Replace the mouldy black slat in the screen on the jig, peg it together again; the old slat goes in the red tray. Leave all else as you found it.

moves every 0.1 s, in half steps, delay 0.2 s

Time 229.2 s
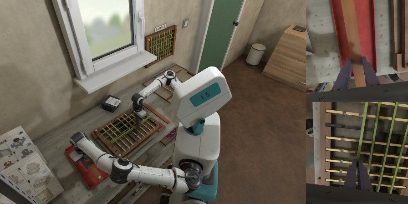C544 R479768464500600500433500575005e533696514 L409762379500600500571500571029e470686335

R553494592502534499500e587512538
R554498594501534497500e589512531
R553500592499532498500
R555500591500532500500
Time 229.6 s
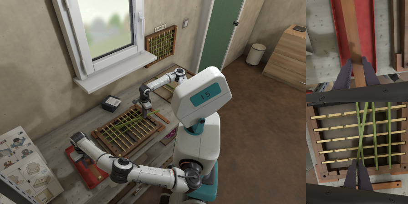C544 R490766483499600500453500588005e551696523 L409762379500600500571500571029e470686335

R553500592502534499500
R554500594502534499500
R554500594502534499500
R553500592500534500500
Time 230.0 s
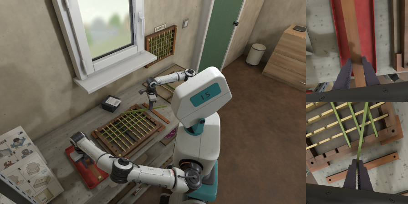C544 R502766504500600500477500597005e571701527 L409762379500600500571500571029e470686335

R553500592500534500500
R553500592501532497500
R553500592501532497500
R554500594502534499500
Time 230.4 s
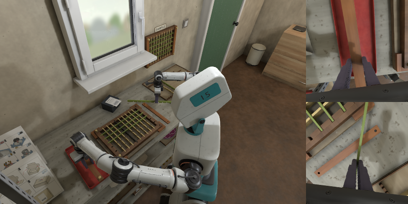C544 R514766525499600499504501600005e587706527 L409762379500600500571500571029e470686335

R554500594502534499500
R553500592502534499500
R551500592502534499500
R553500592502532499500
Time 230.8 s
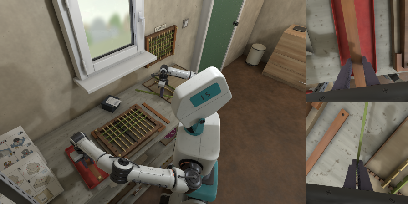C544 R526766545500600499529501596005e596708525 L409762379500600500571500571029e470686335

R553502592502532499500
R553508592502534499500
R550516590502532499500
R547526585502530499500
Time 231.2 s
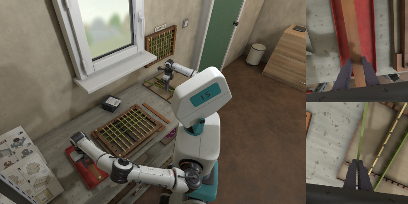C544 R537766566500600499553501585005e599708524 L409762379500600500571500571029e470686335

R536540568503524501500
R525548547503516501500
R510540524502508499500
R503526508
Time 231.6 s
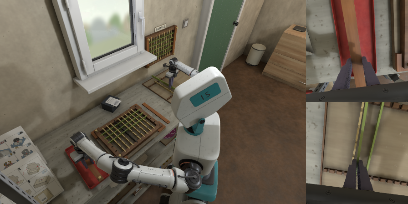C544 R547773582500600499569501572005e596708525 L409762379500600500571500571029e470686335

R500514500
hold
hold
hold
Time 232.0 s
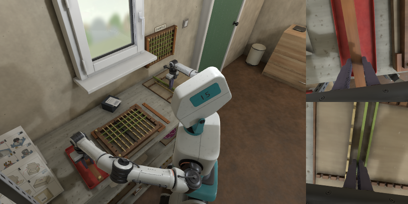C544 R548779584500600500571500571005e594708526 L409762379500600500571500571029e470686335

R500504500
R499508503
R499514503
R500518500
R502516499
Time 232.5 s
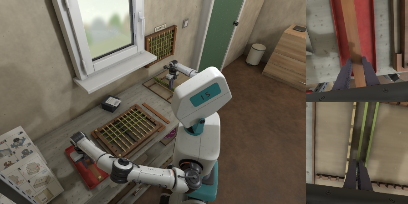C544 R548779584500600500571500571005e594708526 L409762379500600500571500571029e470686335

R500514500
hold
hold
R500502500500500500513
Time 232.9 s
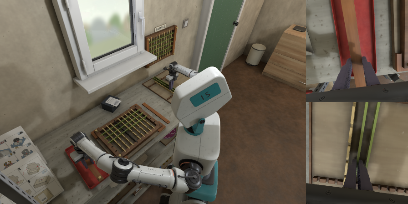C544 R548783584500600500571500571005e594708526 L409762379500600500571500571029e470686335

hold
hold
hold
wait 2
R500496500
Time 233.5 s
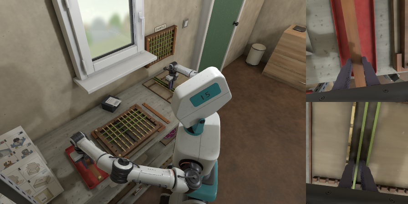C544 R548783584500600500571500571018e594708526 L409762379500600500571500571029e470686335

R500480500
R497458499
R491442486500496500500
R481438470500488500500
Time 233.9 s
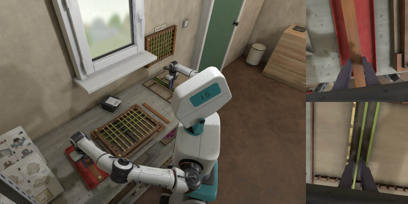C544 R548780584500600500571500571018e594708526 L409762379500600500571500571029e470686335

R465448449500480500500
R450462428500472500500
R444478418500468500500
R443490414500466500500
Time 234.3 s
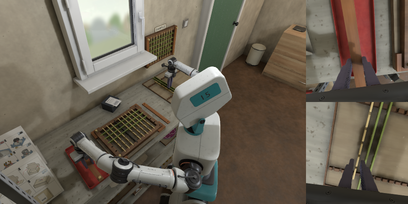C544 R542768576500600500562500578018e597707525 L409762379500600500571500571029e470686335

R440498413497466499500
R438500412497466499500
R439500411498466501500
R442500412498466501500
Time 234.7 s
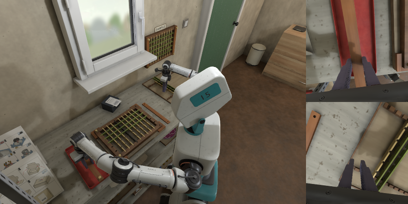C544 R529766557500600501540499592018e597707525 L409762379500600500571500571029e470686335

R440500413498468501500
R438500413498468501500
R441500415498466501500
R441500415498466501500e447490506
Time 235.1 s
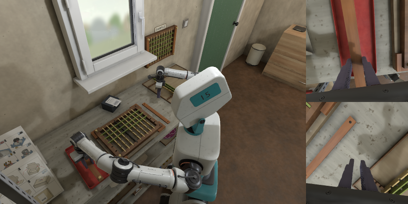C544 R517766540500600501518499598018e591707526 L409762379500600500571500571029e470686335

R440500413498466501500e440486504 Le500496500
R440500413498466501500e435488501
R441500415500466500500e430492499
R441500415500468500500e424492495
